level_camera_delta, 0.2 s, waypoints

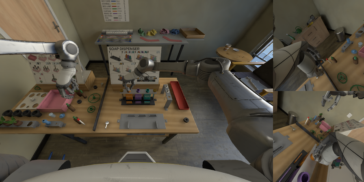R -61 529 465, -8 100 -1, -99 -9 -11, 3, tips 16 38 134, 26 58 136, 7 55 136, -11 47 61. L -370 414 336, 1 100 0, 21 0 98, 42, tips 14 -21 134, 25 -80 136, 7 -79 135, -11 -44 71. Base. Head 0 50. Camera 687, 0 77 64, 100 0 0

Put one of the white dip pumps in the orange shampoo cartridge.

R500500500500500500497t498504499i499497499m500498499r500500500 L500500500500500500501t500500499i500500500m500500500r500500500 B500500500 E500500
